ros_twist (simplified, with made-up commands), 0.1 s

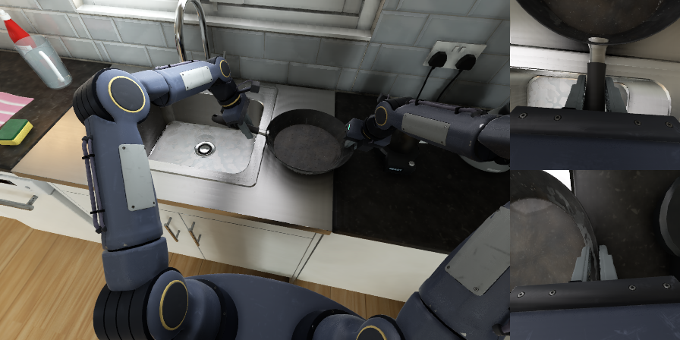R 610 -180 48, 37 15 -92, 0 -99 -16, 12. L 606 145 46, -1 -43 -90, -100 -1 2, 26. Camera 47 14 629, 57 12 -81, 20 -98 0

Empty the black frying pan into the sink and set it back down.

right_twist: {linear: {x: -0.003, y: -0.002, z: -0.021}, angular: {x: 0.00, y: 0.00, z: 0.00}}
right_gripper: {position: 0.000}
left_twist: {linear: {x: -0.006, y: -0.004, z: -0.024}, angular: {x: 0.00, y: 0.00, z: 0.00}}
left_gripper: {position: 0.001}
